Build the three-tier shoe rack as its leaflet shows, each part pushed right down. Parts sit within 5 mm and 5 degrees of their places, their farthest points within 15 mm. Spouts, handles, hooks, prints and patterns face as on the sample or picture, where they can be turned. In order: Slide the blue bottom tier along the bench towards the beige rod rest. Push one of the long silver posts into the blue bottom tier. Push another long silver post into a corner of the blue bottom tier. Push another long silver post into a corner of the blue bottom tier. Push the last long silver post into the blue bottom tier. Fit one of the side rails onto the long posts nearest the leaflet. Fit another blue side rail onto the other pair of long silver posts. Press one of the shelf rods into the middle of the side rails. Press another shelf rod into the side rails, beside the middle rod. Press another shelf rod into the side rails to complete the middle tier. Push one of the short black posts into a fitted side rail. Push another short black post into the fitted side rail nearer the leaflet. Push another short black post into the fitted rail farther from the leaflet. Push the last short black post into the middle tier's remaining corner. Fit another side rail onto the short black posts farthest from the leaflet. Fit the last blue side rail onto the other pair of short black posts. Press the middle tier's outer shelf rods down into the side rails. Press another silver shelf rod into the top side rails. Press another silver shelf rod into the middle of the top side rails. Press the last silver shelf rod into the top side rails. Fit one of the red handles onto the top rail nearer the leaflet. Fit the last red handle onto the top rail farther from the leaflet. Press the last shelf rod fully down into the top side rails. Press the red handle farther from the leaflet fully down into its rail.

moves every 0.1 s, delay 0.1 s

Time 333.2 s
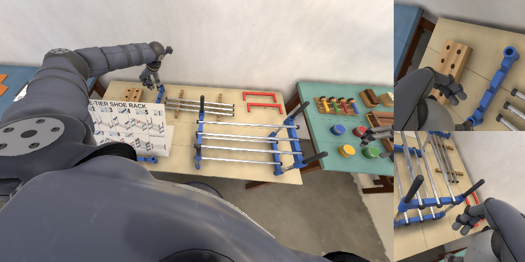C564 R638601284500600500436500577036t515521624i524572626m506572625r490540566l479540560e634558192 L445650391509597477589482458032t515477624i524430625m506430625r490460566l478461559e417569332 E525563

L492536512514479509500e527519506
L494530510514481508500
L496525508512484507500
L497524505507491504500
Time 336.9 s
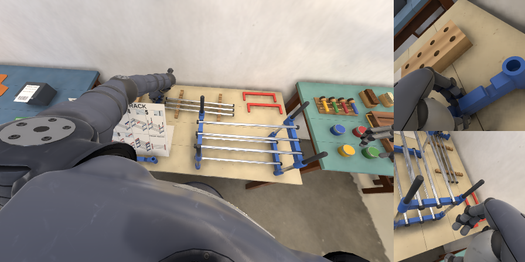C564 R637602284497600503436496577036t515521624i524572626m506572625r490540566l479540560e634558191 L442680397500600500599500485013t515466624i524439625m506439625r490459558l479460552e440588332 E525563

R501504498516501513500 L504465498500505500500r499499499l500499499e468475505
R502505497519501516500 L511461494500510500500e467471504
R502505498521501517500 L517454489500516500500
R502505500521502516500 L521450488500520500500r500499499l500499499
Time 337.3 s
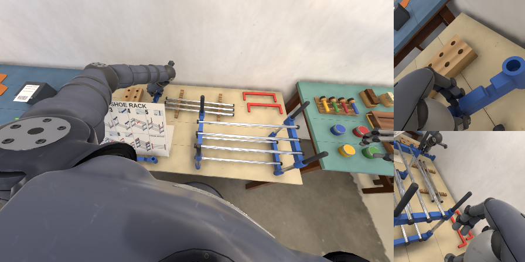C564 R637603285476592530442462572036t515521624i524572626m506572625r490540566l479540560e633555185 L446663395500600500596500471013t515466624i524439625m506439625r490459557l478459552e425576333 E525563

R502504500517502513500 L518460490500517499500
R500503501512500509500 L513472493499512499500
R499502502509500507500e497522500 L511478495499510500500
R500503501508500507500e494529498 L510479496500509500500
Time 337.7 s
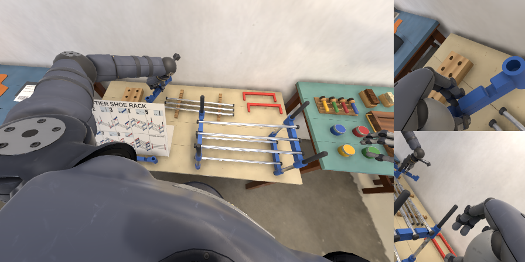C564 R637604286464581547449441563036t515521624i524572626m506572625r490540566l479540560e632557185 L452649392500600500588500453013t515466624i524439625m506439625r490458556l478458551e418570333 E525563

R501505498509501508500e493530498 L511476495500510500500
R501504499514501511500e489540501 L516463491499515500500
R500506499517501514500e484551505 L521451488500520500500
R500506499516501513500e482549508 L524445487500523500500
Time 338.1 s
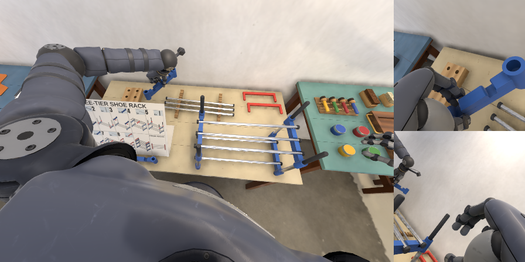C564 R637605286454565560460424552036t515521624i524572626m506572625r490540566l479540560e629571184 L458636389500600500577500437013t515466624i524439625m506439625r490458556l478458551e414564332 E525563

R500505500512500510500e484537509 L525445486500523500500
R500503500506500505500e491520506 L525446486499523500500
L527448485499523500500
L532452483500523500500
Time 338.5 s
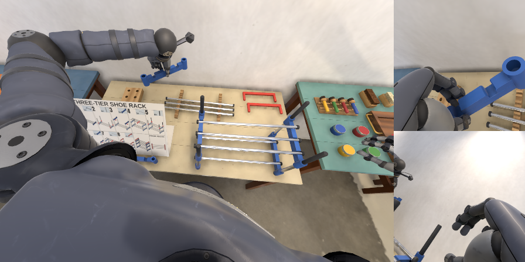C564 R637606286448550570470413540036t515521624i524572626m506572625r490540566l479540560e623588188 L469612383500600500551500414013t515466624i524439625m506439625r490458556l478458551e408555330 E525563

L537459480500523500500
L542468477499524499500e510488507
L546477476500526499500e514488509
L549486474500526500500
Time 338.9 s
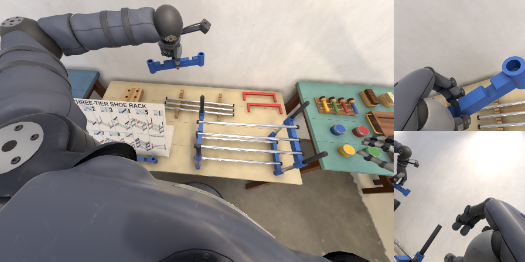C564 R637606286448550569470413540036t515521624i524572626m506572625r490540566l479540560e623588188 L486596373500600500517500401013t515466624i524439625m506439625r490458556l478458551e410550331 E525563

L551493472500525500500
L553497471500524500500
L554499471499523500500
L554500471499523499500e535498514
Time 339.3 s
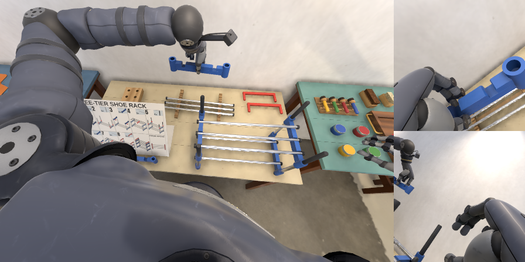C564 R637606286448550569470413540036t515521624i524572626m506572625r490540566l479540560e623587188 L508593361499600501479500402012t515466624i524439625m506439625r490458556l478458551e420548337 E525563

L554500471500523499500
L553500471500523499500
L554500471500523499500
L554500471500523500500e543498507
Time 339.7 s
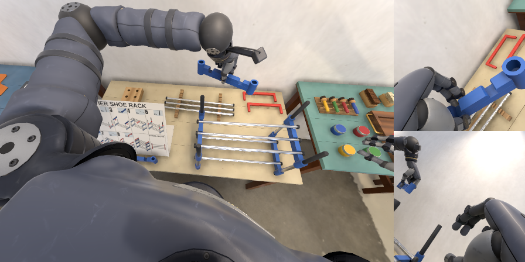C564 R637606286448550569470413540036t515521624i524572626m506572625r490540566l479540560e623587188 L532592348500600500447500415012t515466624i524439625m506439625r490458556l478458551e436548342 E525563

L554500471500522500500
L553500471500522499500
L553499471500523499500
L553499471500523499500e544500496
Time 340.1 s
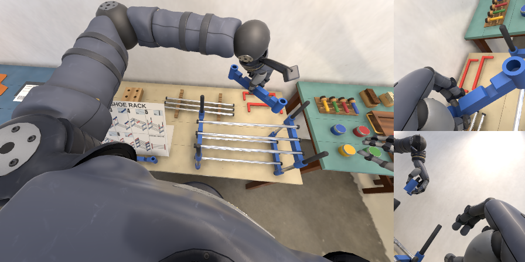C564 R637606286448550569470414540036t515521624i524572626m506572625r490540566l479540560e623587188 L558593333500600500419500442012t515466624i524439625m506439625r490458556l478458551e461548343 E525563

L553500471500523499500e546499493
L553501471500523500500t504475490i497514495r500499500e546501490
L554500471500523500500e548504486
L554499471500523499500e547502483
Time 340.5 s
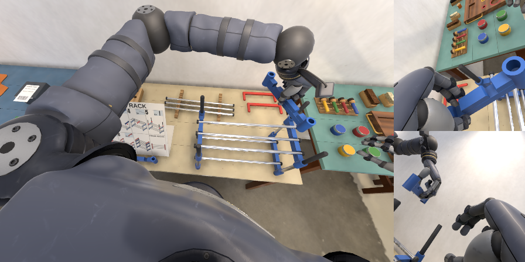C564 R637607286448550569470414540036t515521624i524572626m506572625r490540566l479540560e623588188 L579593322499600500405499469012t515467624i524439625m506439625r490458556l478458551e476549341 E525563

R499500500 L552500472500522499500
L546500475500521499500e543501478
L538502480499519499500e533496480
L525509488500511499500e523499485
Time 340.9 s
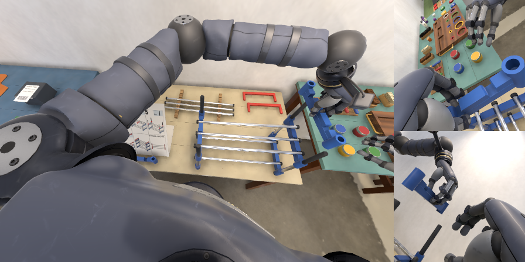C564 R637606286448550569470413540036t515521624i524572626m506572625r490540566l479540560e622587188 L602594309500600500400500505012t515467624i523439625m506439625r490457556l478458551e500549329 E525563

L513515494
L505512498
hold
L499500500
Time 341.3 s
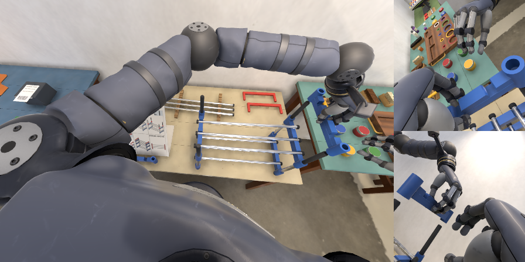C564 R637606286448550569470413540036t515521624i524572626m506572625r490540566l479540560e623587187 L606598307500600500400500508012t515467624i523439625m506439625r490457556l478458551e504550327 E525563

hold
L499500500
L498503501499501499500
L497506501498502498500
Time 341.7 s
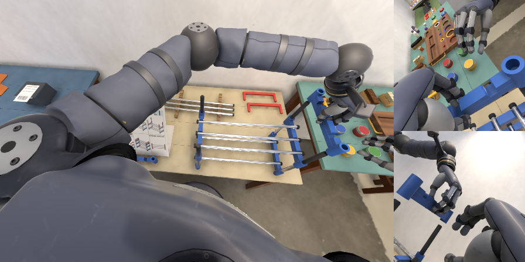C564 R637606286448550569470413540036t515521624i524572626m506572625r490540566l479540560e622587188 L606598307500600500400500508012t515467624i523439625m506439625r490457556l478458551e503550327 E525563

hold
hold
L500500500
hold
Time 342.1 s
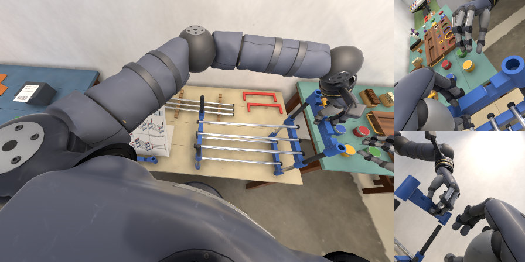C564 R637606286448550569470413540036t515521624i524572626m506572625r490540566l479540560e623587187 L605600307502600498400502510012t515467624i523439625m506439625r490457556l478458551e502552328 E525563

hold
L500501500
L500502500
hold
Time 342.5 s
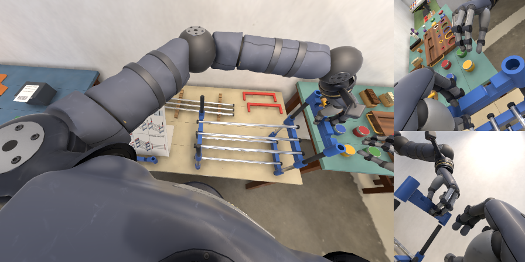C564 R637606286448550569470413540036t515521624i524572626m506572625r490540566l479540560e623587188 L605600307502600498400502510012t515467624i523439625m506439625r490457556l478458551e502553328 E525563

L500501499
L500502499
L500503500
L500503501
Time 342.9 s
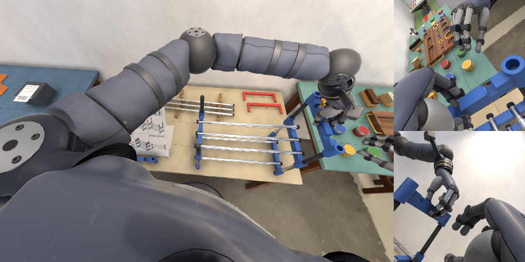C564 R637606286448550569470413540036t515521624i524572626m506572625r490540566l479540560e622587188 L605601307502600499400502510012t515467624i523439625m506439625r490457556l478458551e502553328 E525563

L499504500
hold
hold
hold
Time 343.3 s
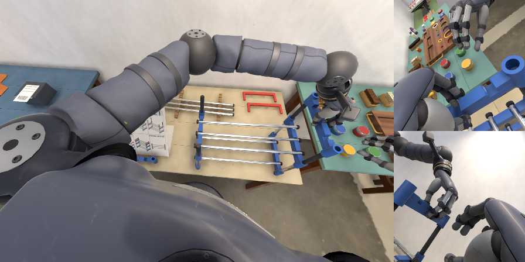C564 R637606286448550569470413540036t515521624i524572626m506572625r490540566l479540560e623587188 L605603307502600499400502510012t515467624i523439625m506439625r490457556l478458551e502554327 E525563

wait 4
L499502499499500500500
L499506499t502475490
L500508499
L500510500
L499511500
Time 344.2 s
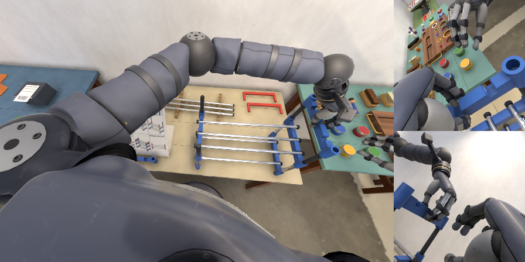C564 R637606286448550569470413540036t515521624i524572626m506572625r490540566l479540560e623587188 L605605307502600498400502510012t515467624i523439625m506439624r490457556l478458551e502556327 E525563

L498511501
L498509501
hold
hold
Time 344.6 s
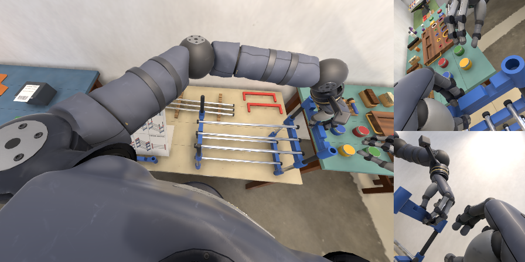C564 R637606286448550569470413540036t515521624i524572626m506572625r490540566l479540560e623587188 L606607307503600498401503510012t515466624i523439625m506439624r490457556l478458551e502557328 E525563

L500506501t502481493i498511496m500509496
L500503500t501493498i499504499m500503499
L500502500t500501500i500499500m500499500
L500499500t500502500i500498500m500498500
L500487500t500503500i500497500m500497500
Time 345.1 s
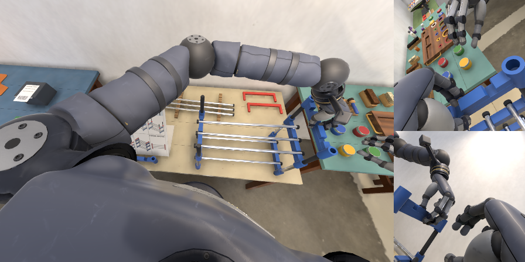C564 R637606286448550569470413540036t515521624i524572626m506572625r490540566l479540560e623587188 L605607307502600498400502510016t515469624i523438625m506438624r490457556l478458551e502557327 E525563

L498475501t500503500i500496500m500496500e498483503
L493469504t500510500i500491500m500492500r500501502l500502504
L485471507t500508500m500492500r500502506l500501503
L472473513i501495500m500495501r500501504l501502506
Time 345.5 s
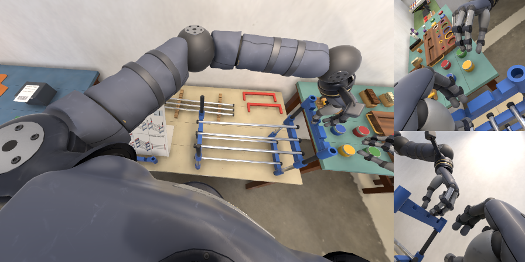C564 R637606286448550569470413540036t515521624i524572626m506572625r490540566l479540560e622587188 L603597308502600498400502510029t515475624i523431625m506432624r490458557l478459553e499550330 E525563

L460474519m500498501l501500503
L455476522r500500502l500500503
L457477521l500500502e459488517
L465481516r500500502
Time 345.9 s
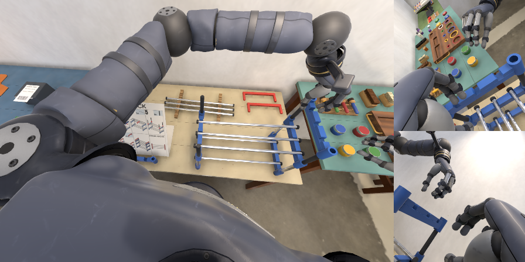C564 R637606286448550569470413540036t515521624i524572626m506572625r490540566l479540560e623588187 L587586316502600498400503509036t515479624i524428625m506428625r490459562l478460557e482545338 E525563

L475486511r500500502
L488493506r500500502l500500501
L497498502r500500502
hold
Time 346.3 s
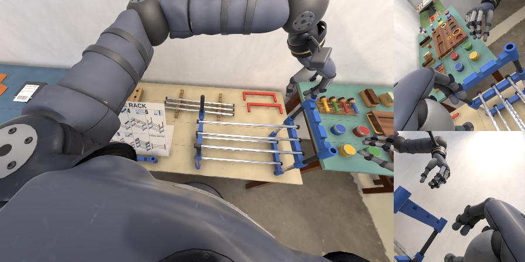C564 R637606286448550569470413540036t515521624i524572626m506572625r490540566l479540560e623587188 L578580320502600498400503510036t515479624i524428625m506428625r490459564l478460558e476544341 E525563

L500500500r500501501l501501501
Lr500501501
R500495500e500495501 L499495500e499495500
R500487500e500487501 L500487500e499487500
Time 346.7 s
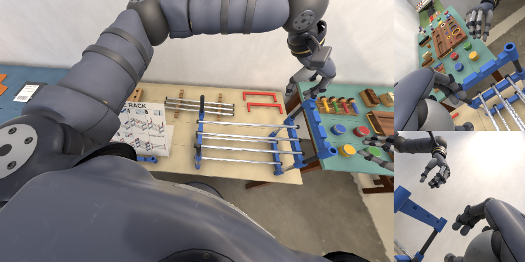C564 R637606286448550569470413540036t515521624i524572626m506572625r490540566l479540560e623587188 L578580320502600498400502510036t515479624i524428625m506428625r490460566l479461560e476544341 E525563

R499479500e500480500 L500479500e500480500
R499475499e500477499 L500475500e500477500
R500474499e501476499 L499474500e500477500
R500477500e500478500 L499477500e500478500
